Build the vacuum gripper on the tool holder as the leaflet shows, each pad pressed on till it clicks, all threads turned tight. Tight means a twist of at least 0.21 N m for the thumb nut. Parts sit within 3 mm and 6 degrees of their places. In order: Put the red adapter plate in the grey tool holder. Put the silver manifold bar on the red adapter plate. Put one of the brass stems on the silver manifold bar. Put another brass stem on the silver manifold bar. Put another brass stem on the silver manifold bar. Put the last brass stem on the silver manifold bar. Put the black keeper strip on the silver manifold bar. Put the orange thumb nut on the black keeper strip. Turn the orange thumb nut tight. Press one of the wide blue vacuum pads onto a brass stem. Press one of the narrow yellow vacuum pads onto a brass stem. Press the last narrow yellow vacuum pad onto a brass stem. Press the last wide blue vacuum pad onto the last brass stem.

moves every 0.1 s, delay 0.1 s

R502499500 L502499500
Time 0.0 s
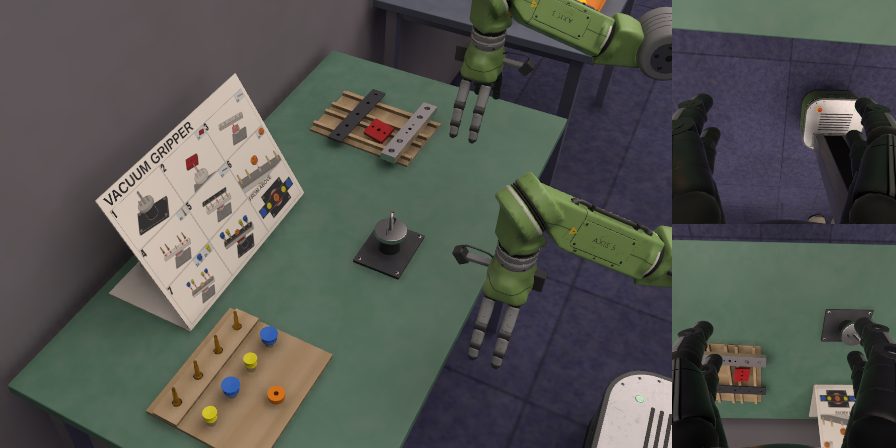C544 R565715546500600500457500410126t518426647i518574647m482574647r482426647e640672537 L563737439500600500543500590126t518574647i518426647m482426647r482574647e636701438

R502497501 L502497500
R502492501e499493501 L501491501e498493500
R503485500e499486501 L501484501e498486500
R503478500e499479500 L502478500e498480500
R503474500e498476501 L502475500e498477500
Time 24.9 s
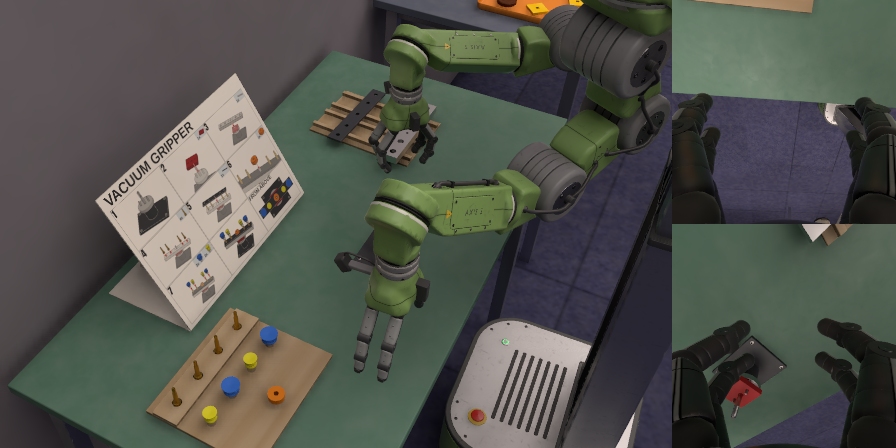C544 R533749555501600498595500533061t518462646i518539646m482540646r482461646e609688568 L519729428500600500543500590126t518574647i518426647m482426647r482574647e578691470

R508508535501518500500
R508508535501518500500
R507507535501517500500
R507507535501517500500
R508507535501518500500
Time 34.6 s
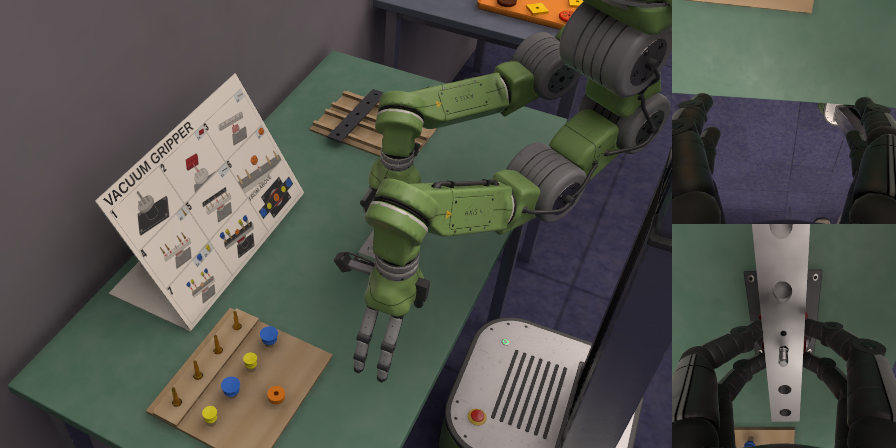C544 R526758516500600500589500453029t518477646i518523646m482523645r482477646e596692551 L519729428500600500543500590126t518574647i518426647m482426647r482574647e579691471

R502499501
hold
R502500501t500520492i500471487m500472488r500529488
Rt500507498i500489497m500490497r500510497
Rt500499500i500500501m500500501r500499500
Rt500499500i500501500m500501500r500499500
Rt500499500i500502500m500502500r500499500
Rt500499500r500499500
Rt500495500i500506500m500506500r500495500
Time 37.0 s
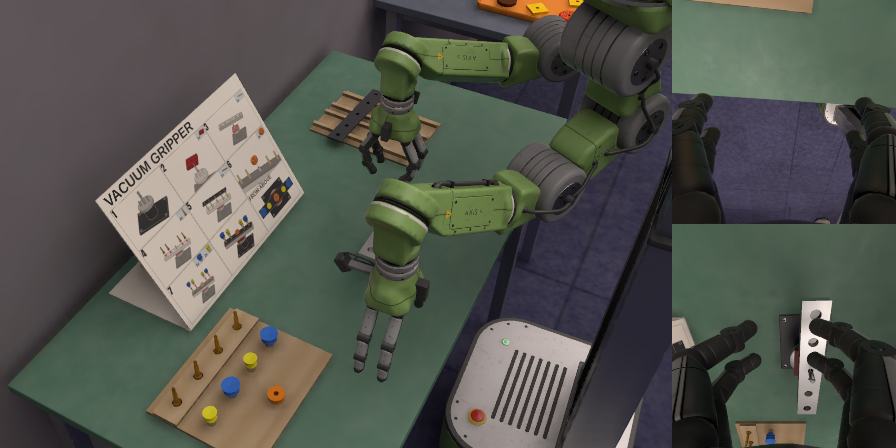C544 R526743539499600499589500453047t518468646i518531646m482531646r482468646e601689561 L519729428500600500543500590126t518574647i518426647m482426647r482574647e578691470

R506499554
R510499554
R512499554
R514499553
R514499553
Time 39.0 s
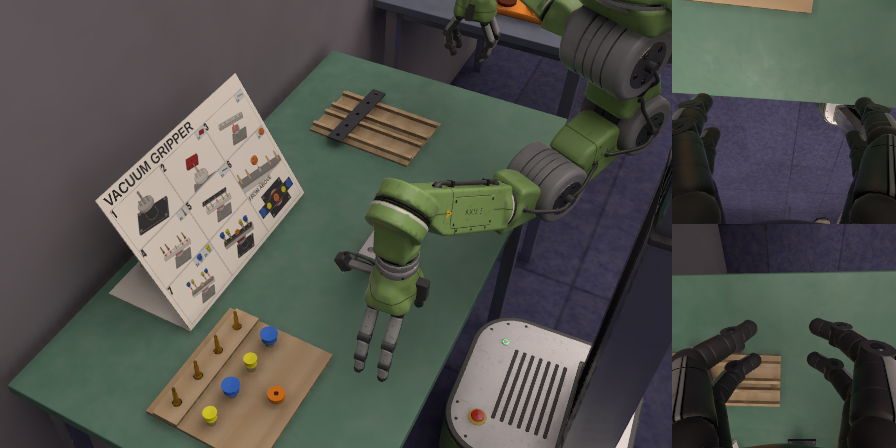C544 R580742644499600499589501454047t518468646i518531646m482531646r482468646e627691584 L519729428500600500543500590126t518574647i518426647m482426647r482574647e578691470

R545499530
R542499527
R537499524
R528499519
R519499513
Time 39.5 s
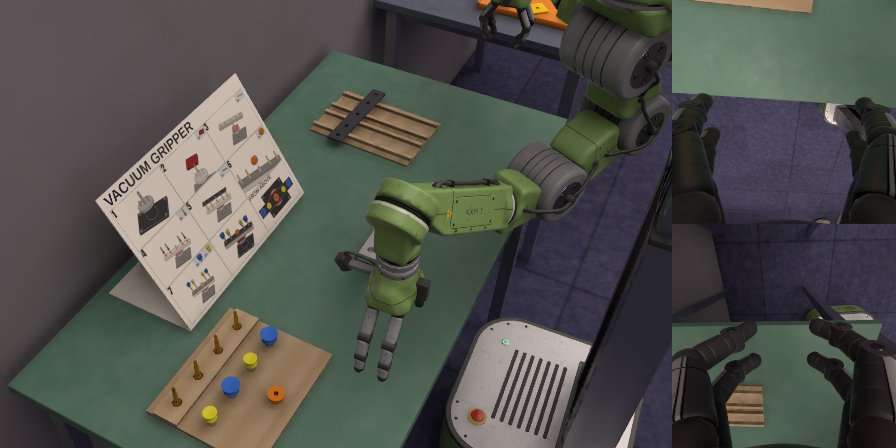C544 R602741659499600500589501454047t518468646i518531646m482531646r482468646e631690588 L519729428500600500543500590126t518574647i518426647m482426647r482574647e578691470

R510500506
R504500501
hold
hold
hold
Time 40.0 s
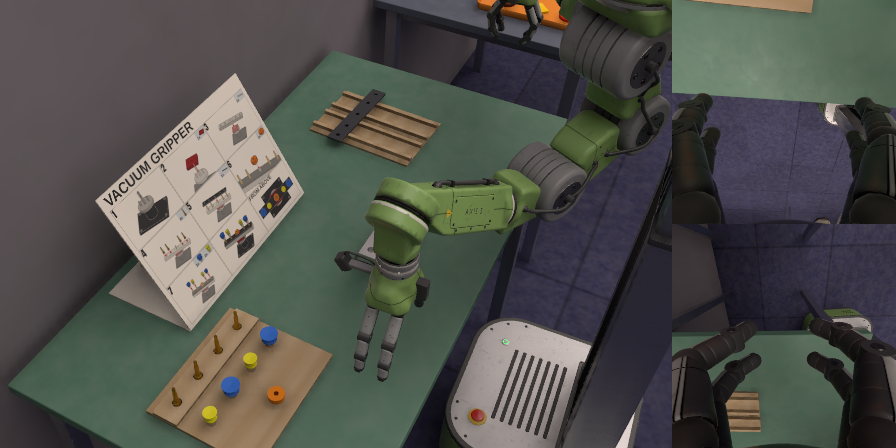C544 R606742661500600500589500454047t518468646i518531646m482531646r482468646e631689589 L519729428500600500543500590126t518574647i518426647m482426647r482574647e578691470

hold
B500502500
B499509500
B498519500
B498529500
B498537500
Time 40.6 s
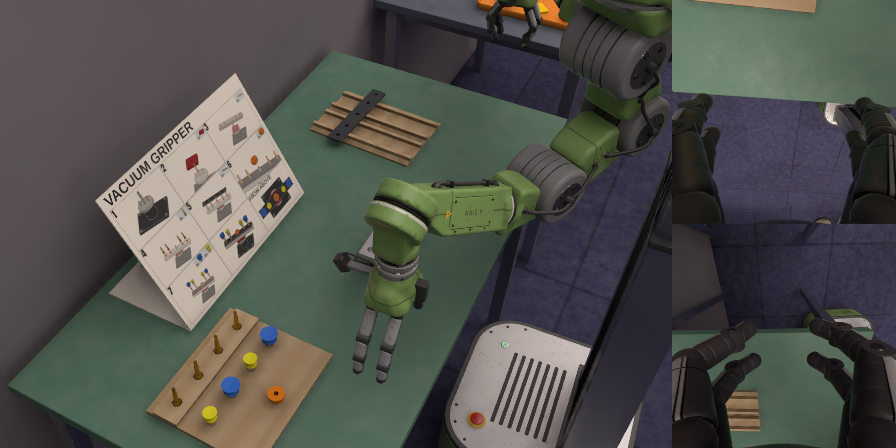C544 R605742660500600500589500454047t518468646i518531646m482531646r482468646e630689585 L518728427500600499543501590126t518574647i518426647m482426647r482574647e577691467

B497545500
B496551500
B495555500
B495559500
B495560500
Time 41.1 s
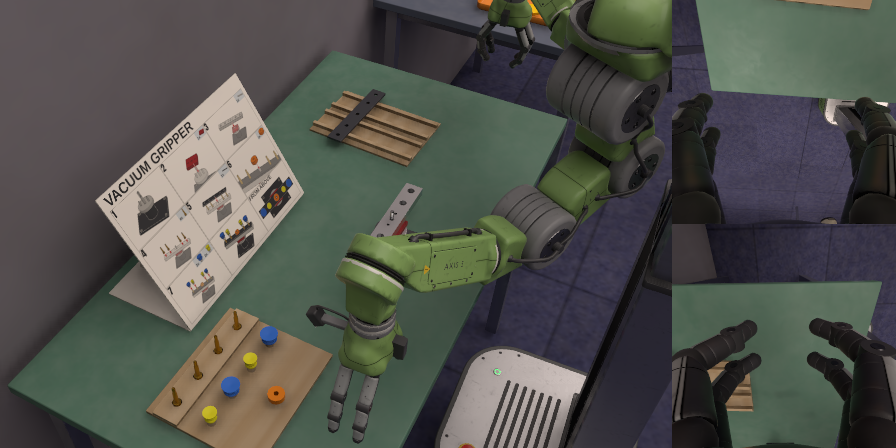C544 R595742634500600500589500454047t518468646i518531646m482531646r482468646e621689562 L508729401500600500543500590126t518574647i518426647m482426647r482574647e568691443

B496560500
B496558500
B496554500
B496549500
B497542500
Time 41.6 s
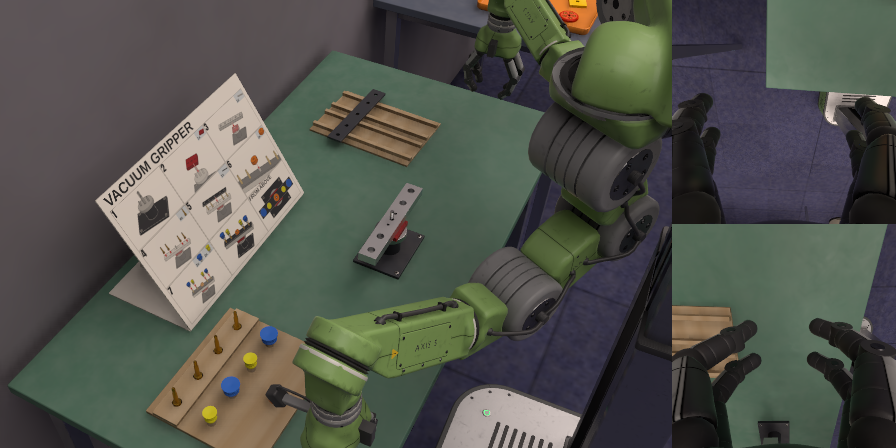C544 R585741606500600500589500454047t518468646i518531646m482531646r482468646e609689532 L498729373500600500543500590126t518574647i518426647m482426647r482574647e556691413

B497534500
B498526500
R502501503 B499516500
B500506500
hold
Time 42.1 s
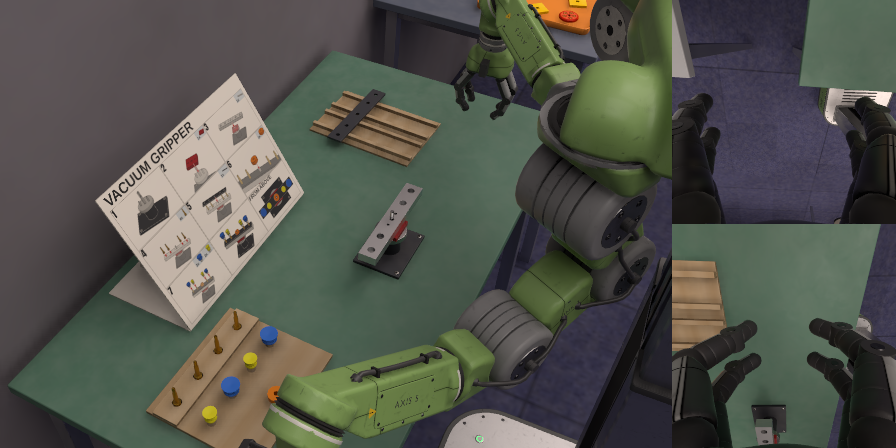C544 R578741587500600501589500454047t518468646i518531646m482531646r482468646e603689516 L491729354500600500543500590126t518574647i518426647m482426647r482574647e550691397

hold
hold
hold
hold
L497502504500508500500t500497500i500503500m500503500r500497500
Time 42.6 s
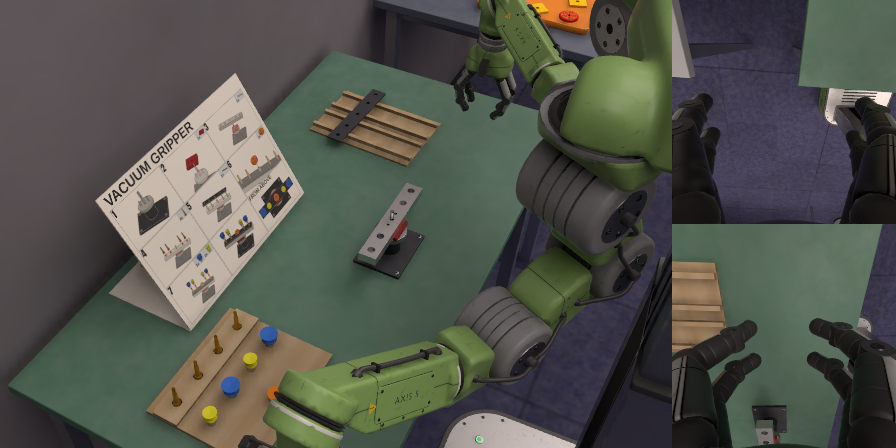C544 R578742588500600500589500453047t518468646i518531646m482531646r482468646e603689516 L491728356500600500543500590126t518574647i518426647m482426647r482574647e550691397

L492503512500517500500t500492500i500509500m500509500r500491500
L488504521500527500500t500488500i500512500m500512500r500488500
L485505527500535500500t500490500i500511500m500511500r500489500e496503506
L482507531500540500500t500492500i500511500m500511500r500489500e496501507
L481508532501542500500t500494500i500511500m500511500r500489500e495501507
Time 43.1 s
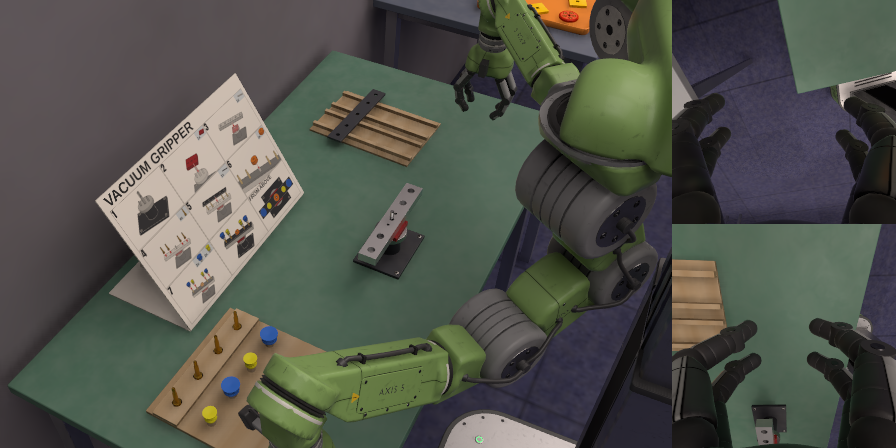C544 R578741588500600500589500454047t518468646i518531646m482531646r482468646e603689516 L485731363500600500574500567107t518562647i518438647m482438647r482561647e549693399

L482508531501543501500t500495500i500511500m500511500r500489500e495501507
L483507531501543501500t500494500i500511500m500511500r500489500e495501507
L484507532500543501500t500493500i500511500m500511500r500489500e494502506
Re500500500 L484507533500543501500t500492500i500511500m500511500r500489500e493506506
L485507533501543500500t500491500i500512500m500512500r500488500
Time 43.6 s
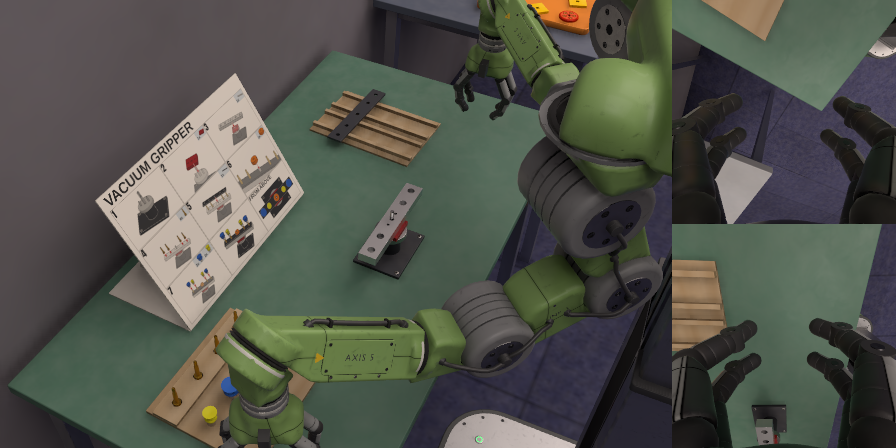C544 R578741588500600500589500454047t518468646i518531646m482531646r482468646e603689516 L475735381500600500600500492081t518552647i518455647m482455647r482545647e546693403

L485507533501543500500t500491500i500512500m500512500r500488500
L486507533500543500500t500491500i500512500m500512500r500488500
L487508534500542501500t500490500i500513500m500513500r500487500
L488507534501542501500t500488500i500512500m500512500r500488500
L489507534501543500500t500488500i500506500m500506500r500494500
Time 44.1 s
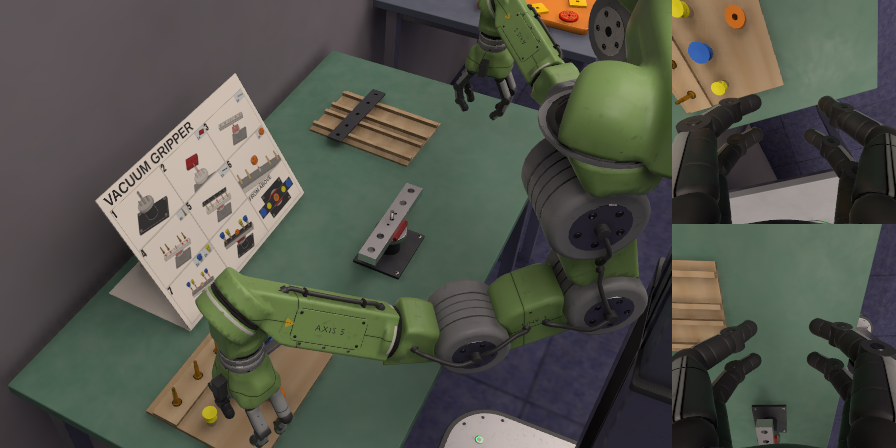C544 R578741588500600500589500454047t518468646i518531646m482531646r482468646e603689516 L467739400500600500563500422048t518537647i518473647m482473647r482527647e541698407

L489507534501543500500t500487500i500504500m500504500r500496500
L489507535501543501500t500496499i500507498m500507498r500493498
L490507535500543501500t500488495i500520492m500520492r500480492
L491507535500543501500t500496500i500499500m500499500r500501500
L492507535501543500500t500492498i500507497m500507497r500493497
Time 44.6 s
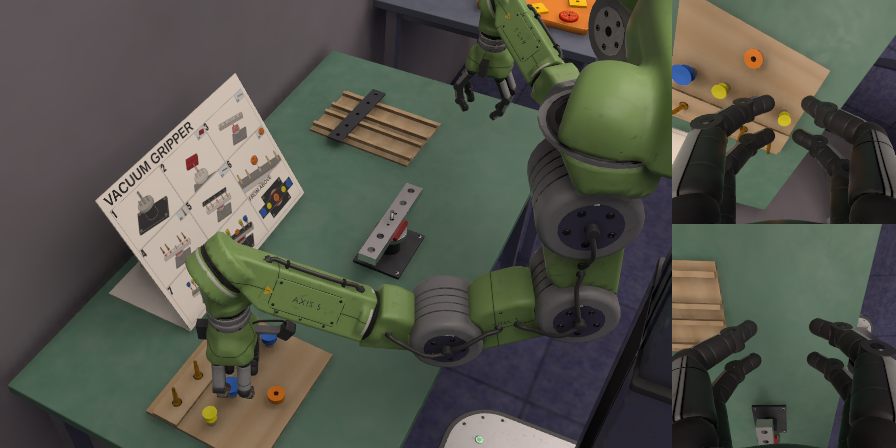C544 R578742588500600500589500454047t518468646i518531646m482531646r482468646e603689516 L461744419500600500486500401018t518521645i518487644m482487644r482513644e535702412

L493507535501543500500t500502503i500490504m500490504r500510504
L494507536501543501500t500502501
L494507536501543501500
L495507536500543501500
L496507536500543501500i500499500m500499500r500501500
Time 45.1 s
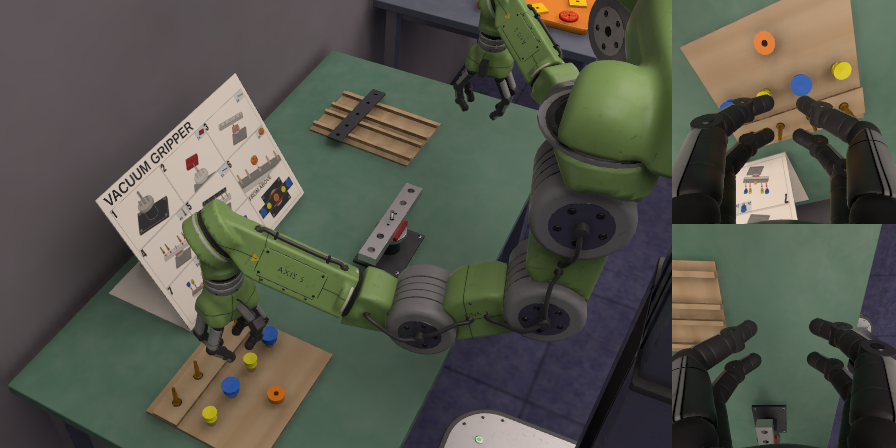C544 R578742588500600500589500454047t518468646i518531646m482531646r482468646e603689516 L457748437501600500423500436020t518518646i518483646m482483646r482517646e529704419

L497507536501543500500
L497507537501542500500
L497506534501539501500
L498505529501535501500
L499504522501527501500
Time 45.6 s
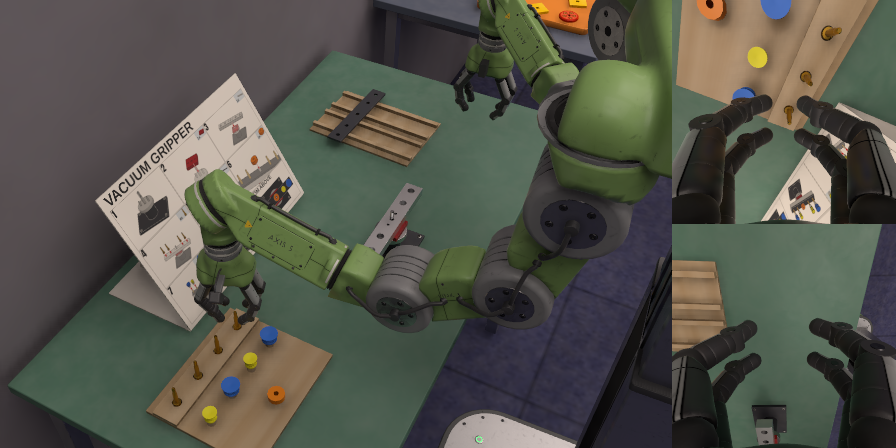C544 R578742588500600500589500454047t518468646i518531646m482531646r482468646e603689516 L454752459501600500402501519022t518519646i518481647m482481647r482519647e523704428

L500502514500518501500
L500501507500509501500
hold
L501499499501500500500
hold
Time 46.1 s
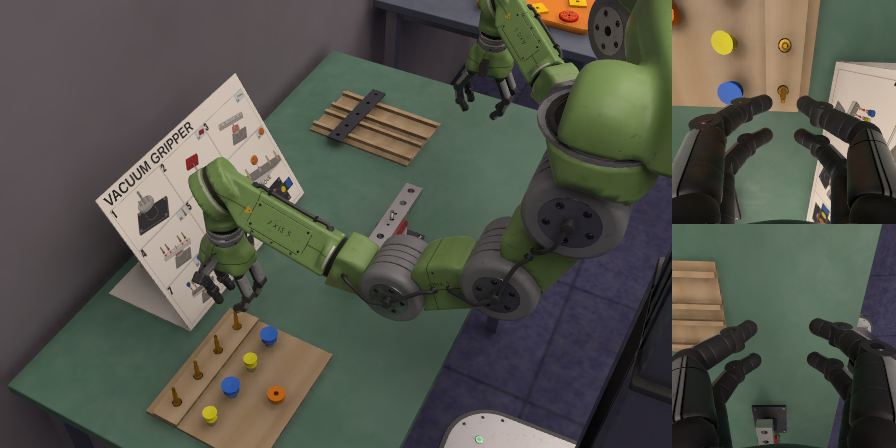C544 R578742588500600500589500454047t518468646i518531646m482531646r482468646e603689516 L454754467500600499412500547022t518519646i518481647m482481647r482519647e522703432

hold
hold
hold
L500500498
hold
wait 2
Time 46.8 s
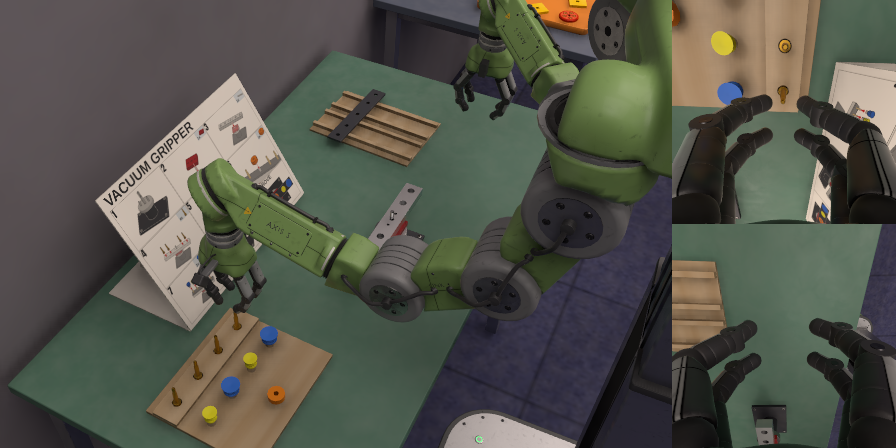C544 R578742588500600500589500454047t518468646i518531646m482531646r482468646e603689516 L454754467500600500412500547022t518519646i518481647m482481647r482519647e522703432

Re500495500 L503506503e503495501
L506514506e504497502
L506520505e503502502
L504524503e502506502
L502520502
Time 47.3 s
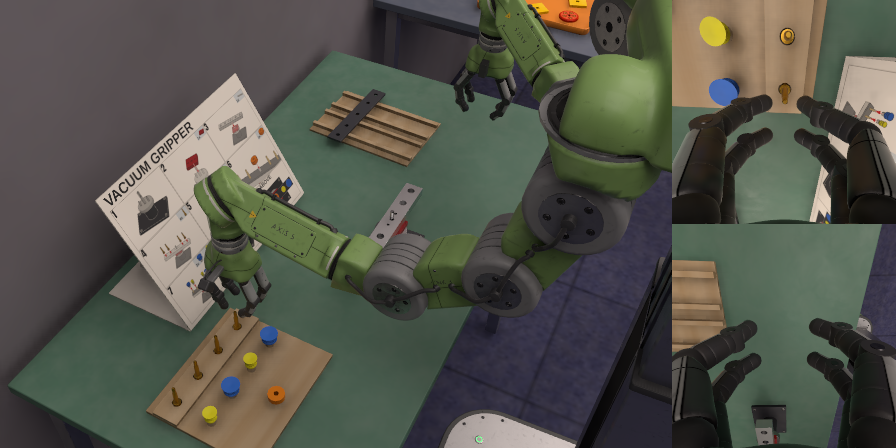C544 R578742588500600500589500454047t518468646i518531646m482531646r482468646e603688516 L455761469500600500412500547022t518519646i518481647m482481647r482519647e523703432

L501515500
L501508499
L501502499
hold
hold
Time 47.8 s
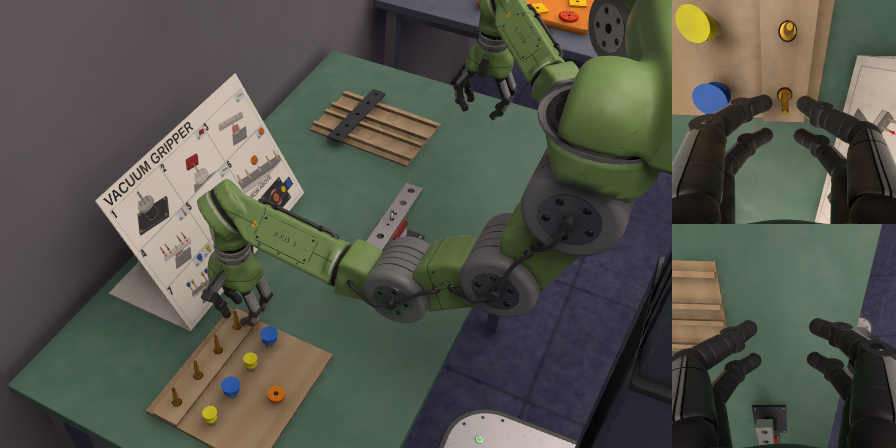C544 R578742588500600500589500454047t518468646i518531646m482531646r482468646e603688516 L456767469500600500412500547022t518519646i518481647m482481647r482519647e524704432

L500500500t500498500i500503500m500503500r500497500
L500501500499500500500t500496500i500505500m500505500r500495500
Lt500496500i500505500m500505500r500495500
L501500499t500496500i500505500m500505500r500495500
Lt500496500i500505500m500505500r500495500
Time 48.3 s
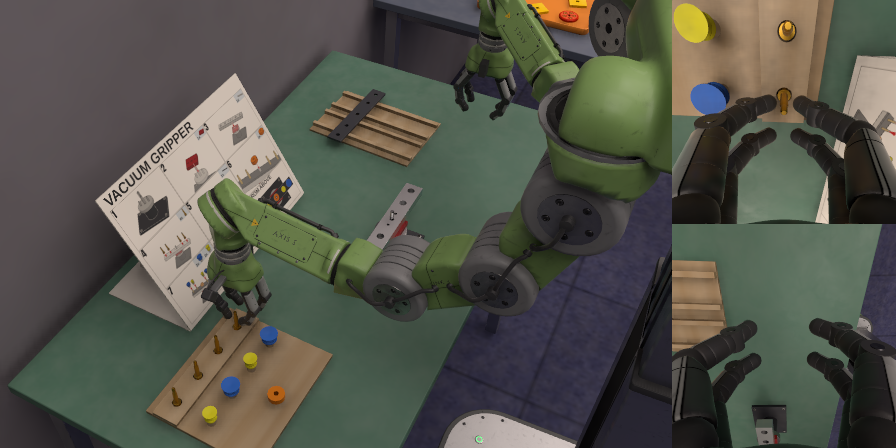C544 R578742588500600500589500454047t518468646i518531646m482531646r482468646e603688516 L455767469500600499412500547013t518515646i518486647m482486647r482514647e523704433

Lt500496500i500505500m500505500r500495500
Lt500496501i500506500m500506500r500494500
Lt500496501i500506500m500506500r500494500
Lt500499499i500503498m500502499r500498499
Lt500495496i500509495m500506496r500494496
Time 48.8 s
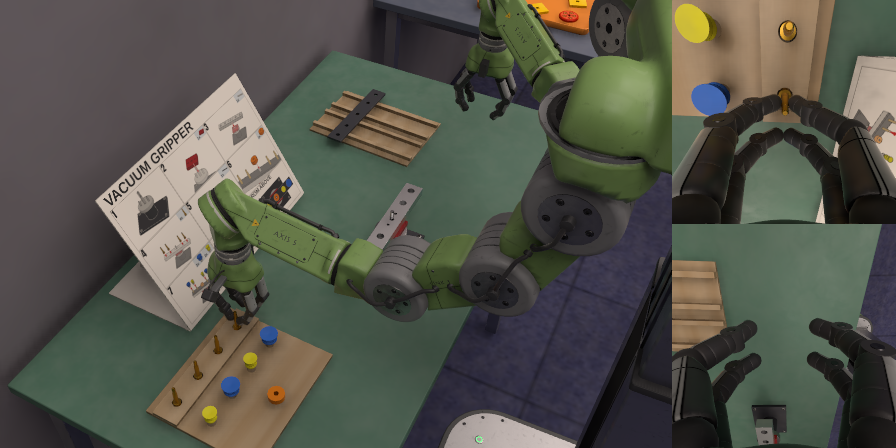C544 R578742588500600500589500454047t518468646i518531646m482531646r482468646e603688516 L456767469500600499412500547005t518511648i518490648m482493647r482507647e523704433

Lt500490494i500515492m500512493r500488493
Lt500488494i500517492m500515492r500485492
Lt500489495m500514493r500486493
L501497499i500516493
L501489499t500491496i500513494m500511495r500489495
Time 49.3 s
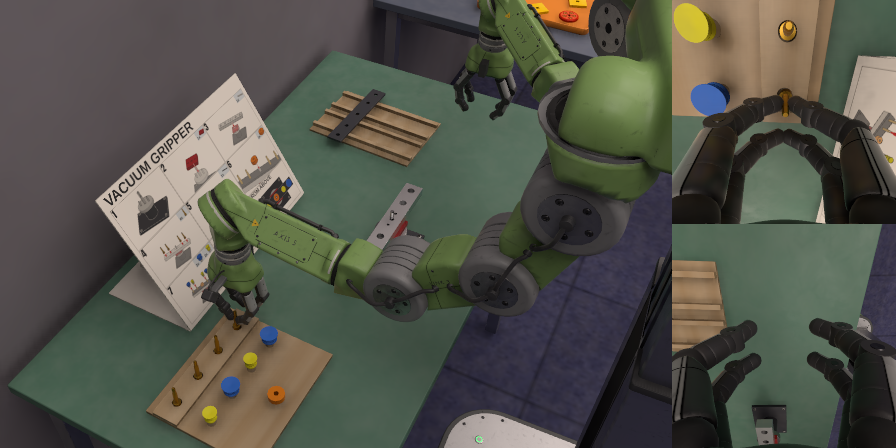C544 R578742588500600500589500454047t518468646i518531646m482531646r482468646e603688516 L456767469500600499412500547002t518510646i518492646m482494645r482505645e524704433

L501481499t500494498i500508497m500506498r500494498
L501478499t500496498i500506497m500505498r500495498
L501480499t500495498i500507497
L500488499500500500500t500493498i500509496m500508497r500492497
L500495499t500495499i500507498m500505498r500495498
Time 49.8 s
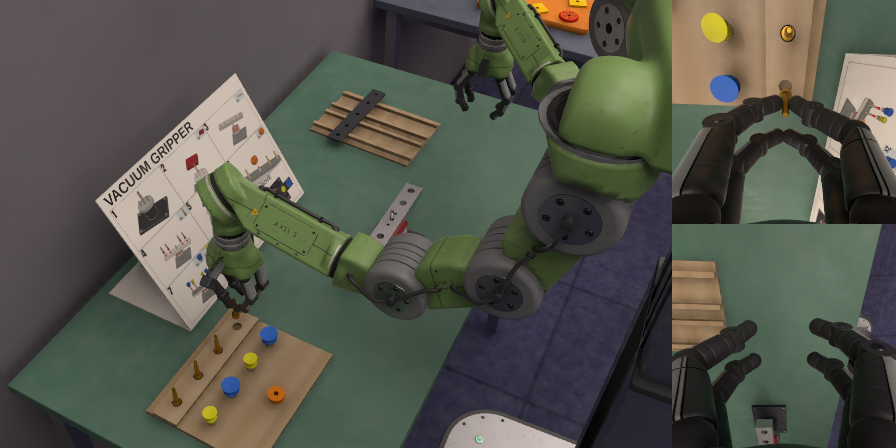C544 R578742588500600500589500454047t518468646i518531646m482531646r482468646e603688516 L456758469500600499412500547003t518511646i518491646m482494646r482506646e524703433

Lt500495498i500507497
hold
L502499500
L508497503
L515493507
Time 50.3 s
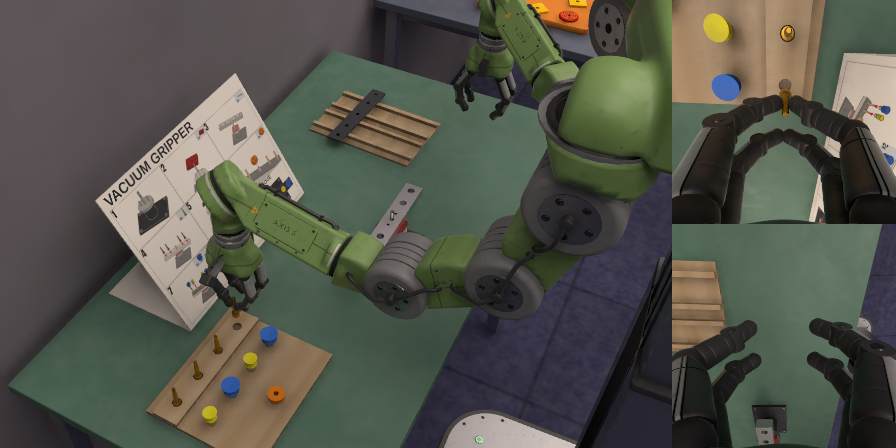C544 R578742588500600500589500454047t518468646i518531646m482531646r482468646e603688516 L456758470500600499412500547003t518511646i518491647m482494646r482506646e524702433

L525489511
L533487515i500508497m500506497r500494497
L539485518t500493497i500510496m500508496r500492496
L542484520t500492497i500512495m500509496r500491496
Re500499501 L543483521t500491496i500513494m500511495r500489495e520502503
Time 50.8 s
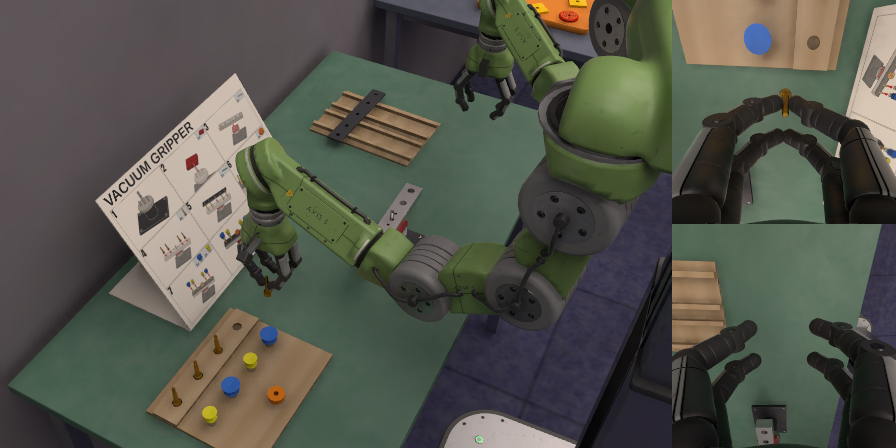C544 R578742588500600500589500454047t518468646i518531646m482531646r482468646e603688516 L472751478499600500412499547003t518510646i518491646m482494645r482506645e533704433

L544483521t500490495i500515493m500512494r500488494
L544485521t500489495i500516492m500514493r500486493
L543486521
L544489521
L544493521
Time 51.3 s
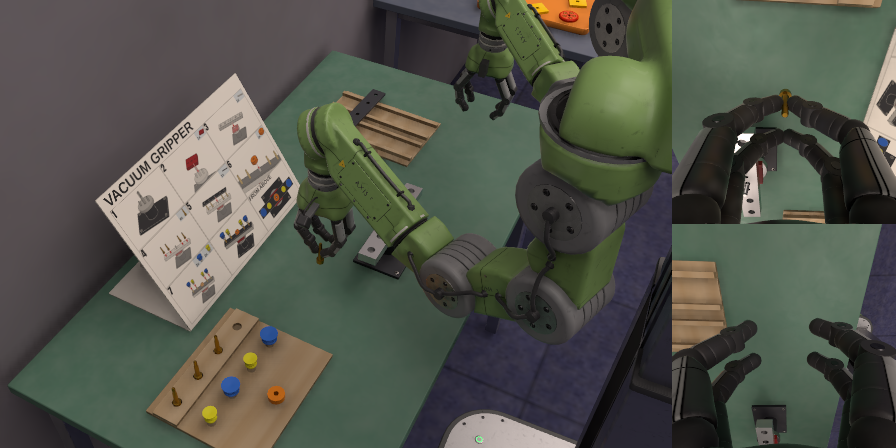C544 R578742588500600500589500454047t518468646i518531646m482531646r482468646e603688516 L494744488499600499412499547002t518510646i518492646m482494645r482505645e544704434

Re500501500 L540496519e515490500
Re500502500 L535498516e512490500
L527499512501500499500
L519502508t500491496i500514494m500512494r500488494
L511507504t500492496i500513494m500510495r500490495
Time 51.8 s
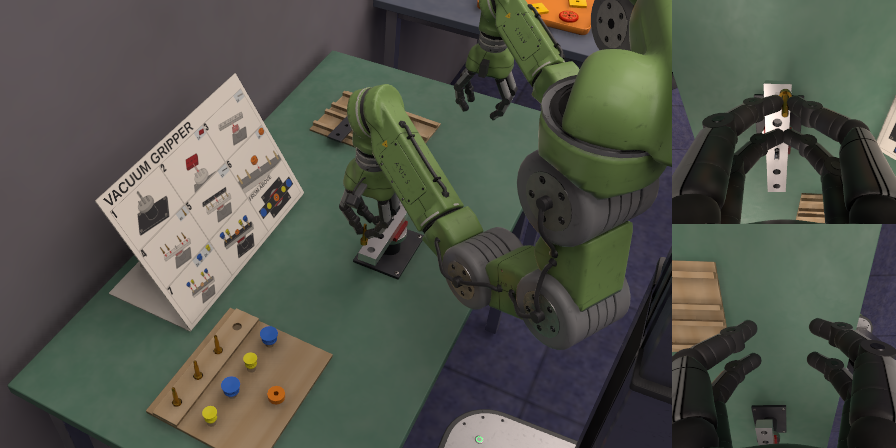C544 R578742588500600500589500454047t518468646i518531646m482531646r482468646e603688516 L515742499499600500412499547002t518510646i518492646m482494645r482505645e552700434

L506511501t500495498i500508497m500505498r500495498
L503507500t500496498i500507497
Lr500495498
hold
hold
L501501499
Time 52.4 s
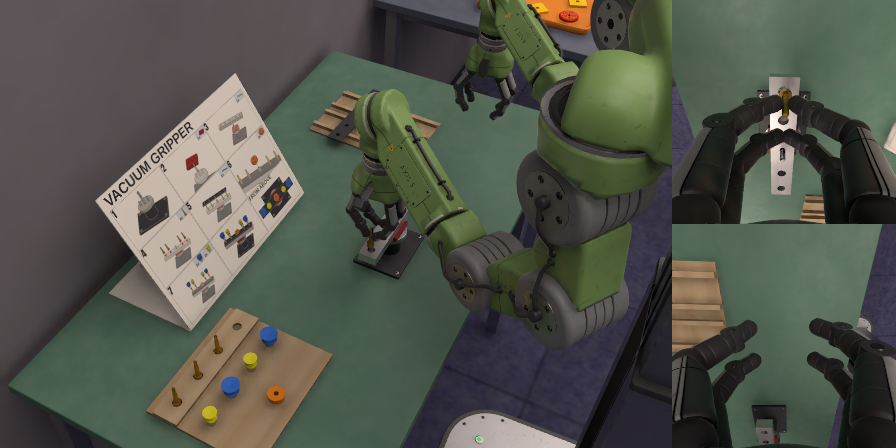C544 R578742588500600500589500454047t518468646i518531646m482531646r482468646e603688516 L517745500500600500412500547003t518511646i518491646m482494646r482506646e553702434

L502503499
L502504499
L501505499
L500506499
L500507498
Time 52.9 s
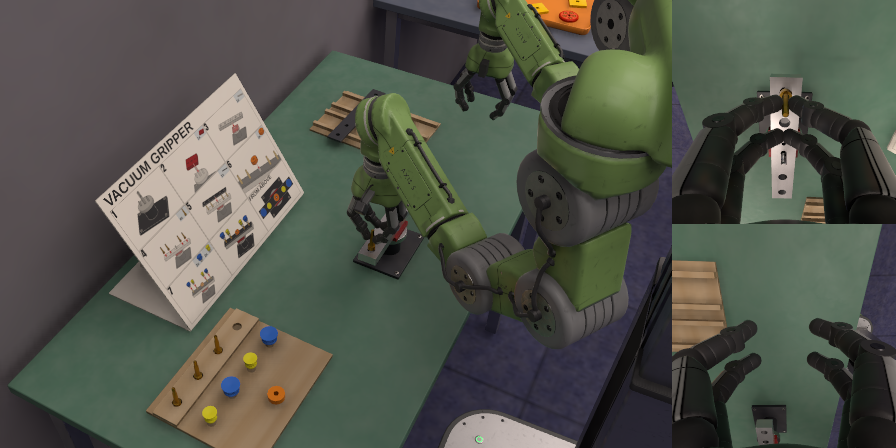C544 R578742588500600500589500454047t518468646i518531646m482531646r482468646e603688516 L517747500500600500412500547003t518511646i518491646m482494646r482506646e553703434

L500507498
L501506499
L500503499
hold
hold
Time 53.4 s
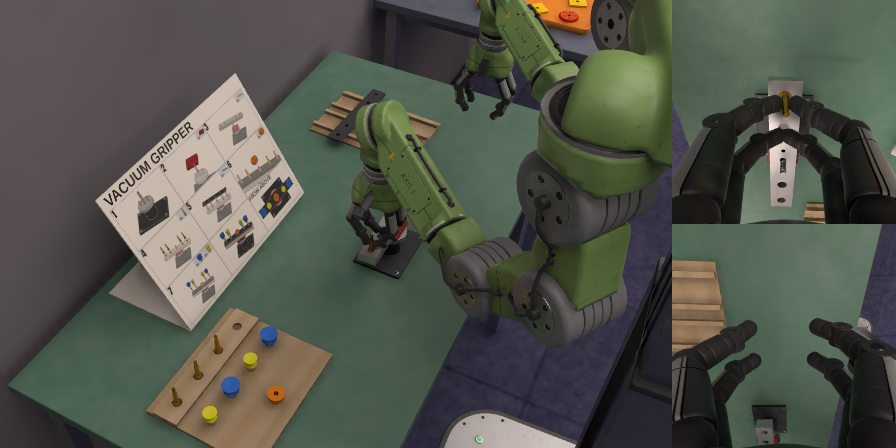C544 R578742588500600500589500454047t518468646i518531646m482531646r482468646e603688516 L517750500500600500412500547003t518511646i518491646m482494646r482506646e554704434

hold
Lt500497499i500503499m500503499r500497499
Lt500499500i500500501m500501500r500499500
Lt500501500i500499500m500499500r500501500
Lt500502500i500499500m500498500r500502500
Lt500503500i500498499m500498500r500502500
Lt500503500i500497500m500497500r500503500
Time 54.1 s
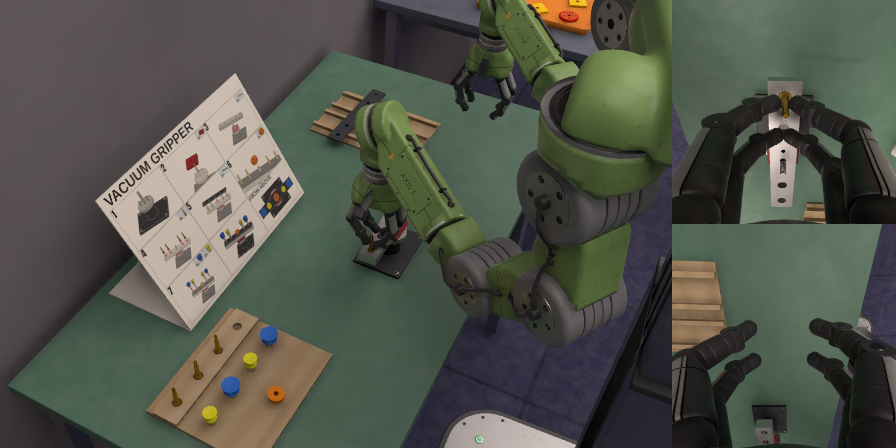C544 R578742588500600500589500454047t518468646i518531646m482531646r482468646e603688516 L517750500500600500412500547006t518512646i518490647m482492646r482508646e554704434

Lt500506500i500492500m500491500r500509500
Lm500491500r500509500
Lm500492500r500508500
Lm500496501
L501494499r500502501
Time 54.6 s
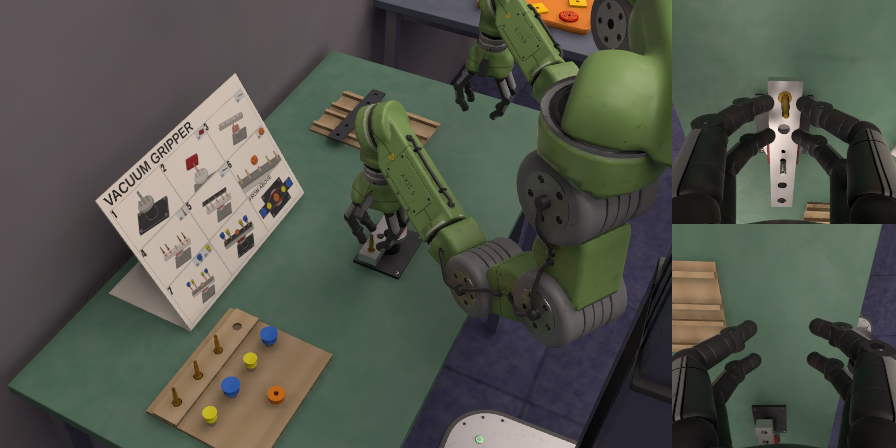C544 R578742588500600500589500454047t518468646i518531646m482531646r482468646e603688516 L517750500500600500412500547020t518519646i518482647m482483646r482517646e554704433

L501485499i500499500
L498478497
L493475493
L486479489500499500500
L480487485
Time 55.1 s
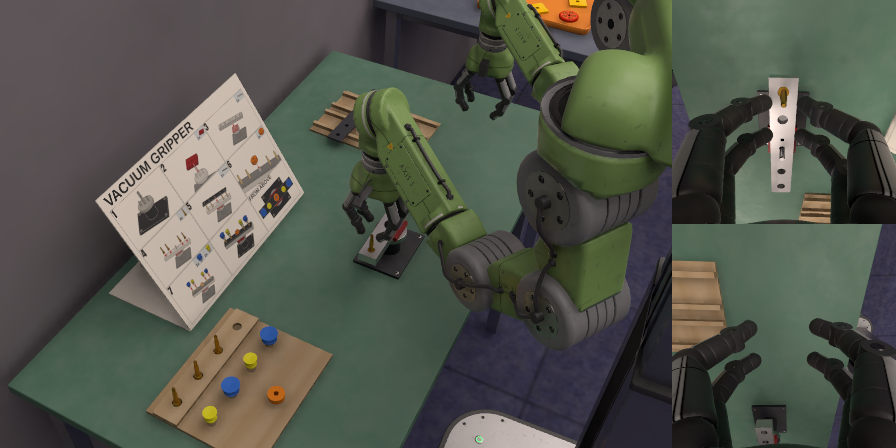C544 R578742588500600500589500454047t518468646i518531646m482531646r482468646e603688516 L516742499500600500412499547022t518519646i518481647m482481647r482519647e553701434

L474495481500498500500
L467500477500497500500
L462504473499497500500
L460507472500497500500
L459510471500497500500
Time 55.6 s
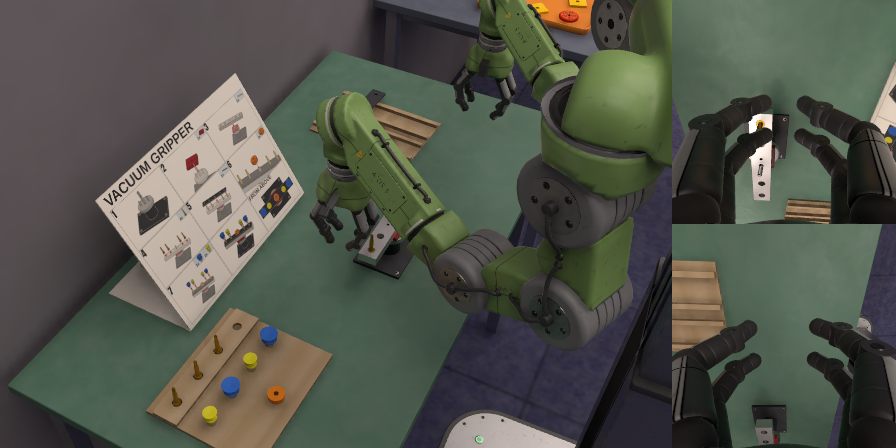C544 R578742588500600500589500454047t518468646i518531646m482531646r482468646e603688516 L500740488500600500410500543022t518519646i518481647m482481647r482519647e548699432

L459510471500497501500
L460510471500497501500
L460511471500497501500
L459511471500497501500
L459510471500497501500
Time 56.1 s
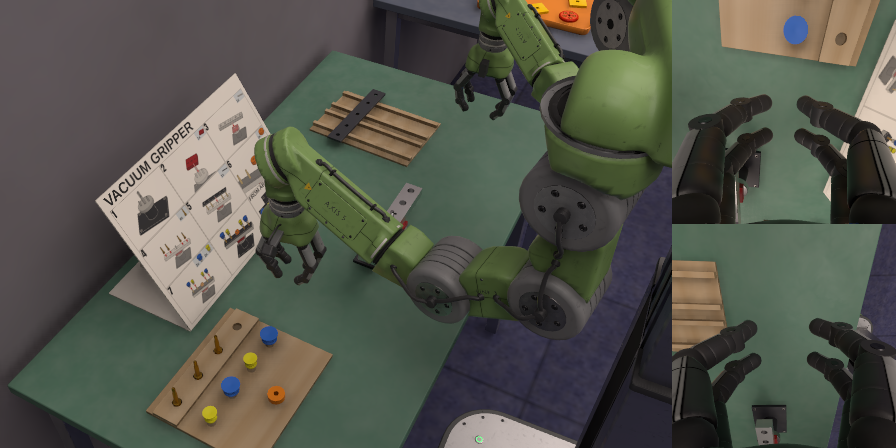C544 R578742588500600500589500454047t518468646i518531646m482531646r482468646e603688516 L477746473501600500407501538022t518519646i518481647m482481647r482519647e538701430

L460510472500497502500
L460510472500497502500
L463509474500498501500
L468508478500498501500
L476506483
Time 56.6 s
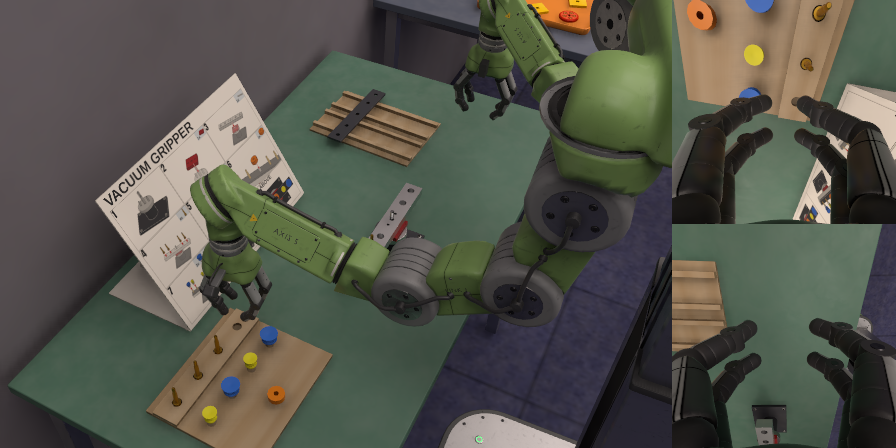C544 R578742588500600500589500454047t518468646i518531646m482531646r482468646e603688516 L457751460501600500406501533022t518519646i518481647m482481647r482519647e524700428

L484503489500499502500
L492501494500499502500
L498500497
L500499499
hold
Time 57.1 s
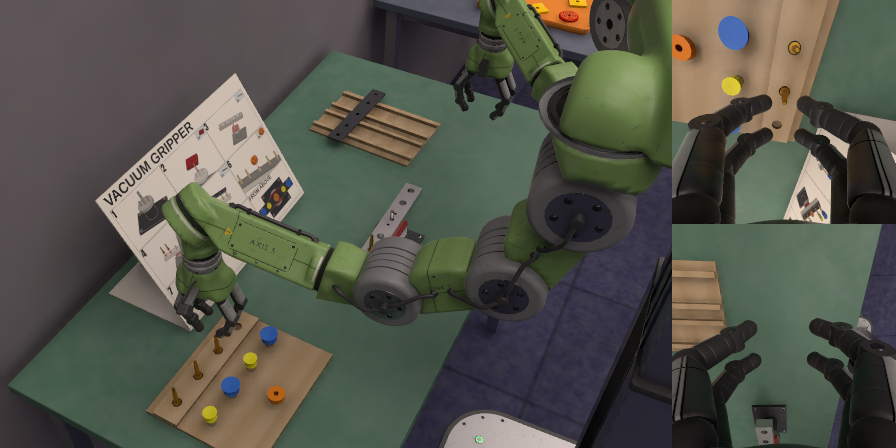C544 R578742588500600500589500454047t518468646i518531646m482531646r482468646e603688516 L447754453500600500405500531022t518519646i518481647m482481647r482519647e519698427

hold
hold
L502507504
L504515507
L504521507
L503524506500500500500
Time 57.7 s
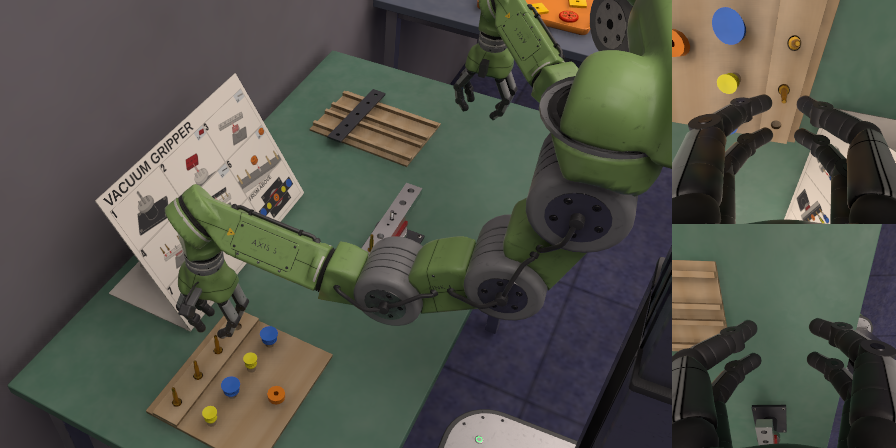C544 R578742588500600500589500454047t518468646i518531646m482531646r482468646e603688516 L447757455500600500405500531022t518519646i518481647m482481647r482519647e519699427

L502522503
L501516500
L501508499
L501502499
hold
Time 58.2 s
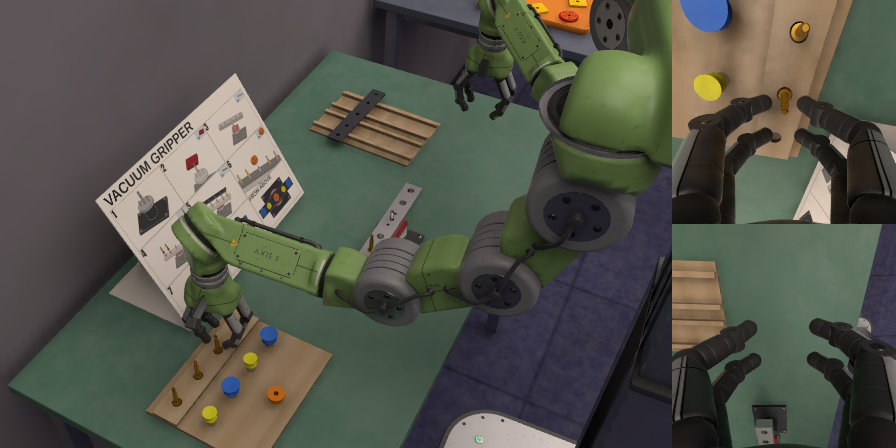C544 R578742588500600500589500454047t518468646i518531646m482531646r482468646e603688516 L448767457500600500405500531022t518519646i518481647m482481647r482519647e519700428

hold
Lt500498501i500503500m500503500r500496500
L501500499500499500500t500496501i500505500m500506500r500494500
Lt500495500i500505500r500494500
L501500499t500494500i500505500m500506500r500494500
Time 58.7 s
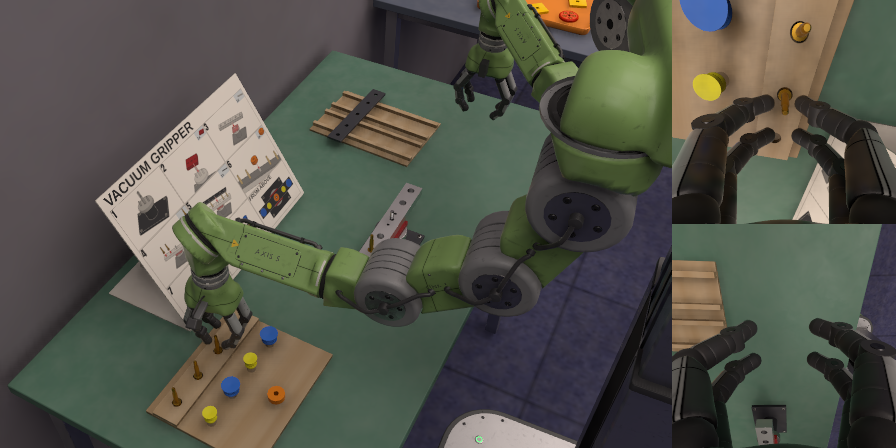C544 R578742588500600500589500454047t518468646i518531646m482531646r482468646e603688516 L448768457500600500405500530016t518516647i518484647m482485647r482515647e519700428

Lt500494500i500505500m500506500r500494500
Lt500495500i500505500m500506500r500494500
Lt500494500i500506500m500506500r500494500
Lt500497499i500503499m500503499r500497499
Lt500494497i500509496m500508496r500492496
